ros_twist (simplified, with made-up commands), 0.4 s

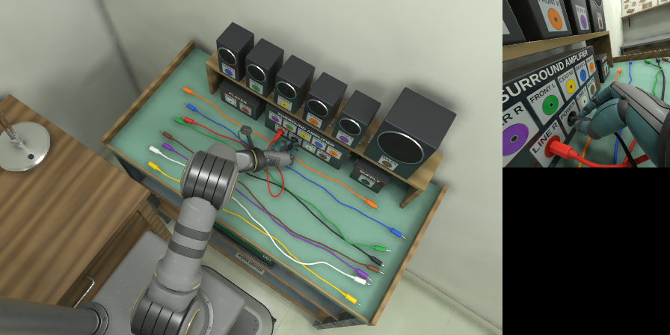R 584 31 34, 86 4 -50, 7 -100 4, 1, tips 11 29 104, 13 48 105, 6 37 53. Base. Camera 111 -148 1062, 32 21 -92, 56 -83 0

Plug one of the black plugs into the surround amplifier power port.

twist: {linear: {x: 0.002, y: 0.000, z: 0.001}, angular: {x: 0.00, y: 0.00, z: 0.00}}
gripper: {position: 0.000}
thumb: {thumb_x: 0.002, thumb_y: 0.003, thumb_z: -0.002}
index: {index_x: 0.000, index_y: 0.000, index_z: 0.000}
middle: {middle_x: 0.000, middle_y: 0.000, middle_z: -0.004}
cmd_vel: {linear: {x: 0.000, y: 0.000}, angular: {z: 0.000}}
